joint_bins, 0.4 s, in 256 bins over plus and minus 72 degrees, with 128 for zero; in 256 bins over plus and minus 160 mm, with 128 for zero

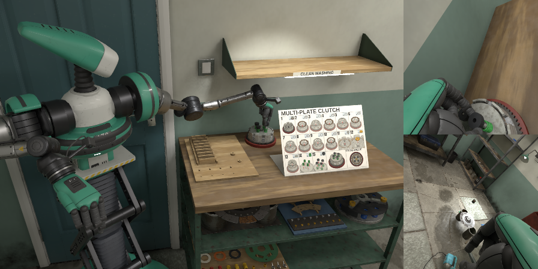R joints 112 71 -98 125 69 -63 48, 485 -202 278, 13 2 -99, 97 21 13, 5, tips 15 32 125, 16 61 126, 7 43 74, -10 40 66, -21 39 59. L joints -9 59 57 58 15 -77 44, 166 875 119, 0 0 -100, 21 -98 0, 9, tips 16 -30 124, 15 -63 125, 6 -45 63, -10 -43 56, -22 -41 51. Torso joints 314. Base. Camera 1076 -389 801, -67 59 -44, 66 75 0

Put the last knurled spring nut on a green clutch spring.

128 128 128 128 128 128 128 13 128 128 128 128 128 128 128 128 128 128 128 128 128 128 128 128 128 128 128 128 128 128 0 128 128 128 128 128 128 128 128 128 128 128 128 128 128 128 128 128 128 128
